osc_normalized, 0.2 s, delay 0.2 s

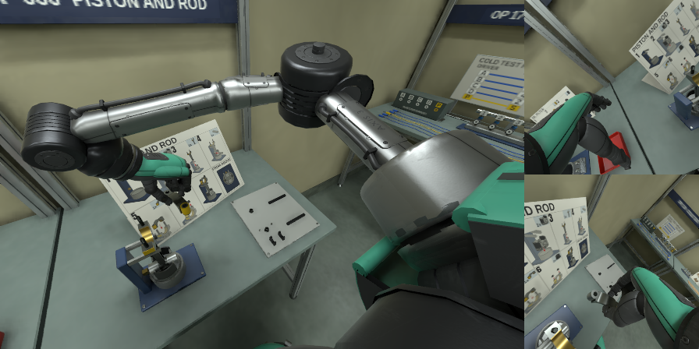R 434 -49 273, 0 0 -100, 33 -94 0, 7, tips 15 31 124, 15 61 126, 7 44 63, -10 43 56, -22 42 51. L 402 271 313, 0 0 -100, -100 0 0, 96, tips 15 12 123, 21 -106 124, 4 -106 125, -13 -107 122, -28 -104 102. Base. Camera 88 -46 584, 63 -42 -65, -54 -84 2

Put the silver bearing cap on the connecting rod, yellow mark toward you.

[-0.004, 0.177, -0.018, -0.009, -0.001, -0.185, 1.00, 0.000, 0.000, 0.000, 0.000, 0.000, 0.000, 0.000, 0.000, 0.000, 0.000, 0.000, 0.000, 0.000, 0.000, 0.000, 0.000, 0.000, 0.000, 0.000, 0.000, 0.000, -1.00, 0.000, 0.000, 0.000, 0.000, 0.000, 0.000, 0.000, 0.000, 0.000, 0.000, 0.000, 0.000, 0.000, 0.000, 0.000, 0.000, 0.000, 0.000]
